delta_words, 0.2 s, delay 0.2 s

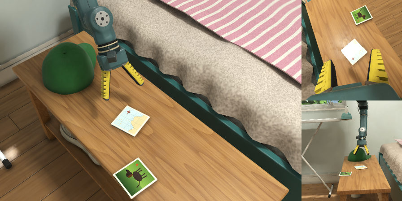R -84 763 685, 29 84 -47, -86 1 -51, 91. Camera 871, 0 76 65, 100 0 0

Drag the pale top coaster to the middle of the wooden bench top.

done
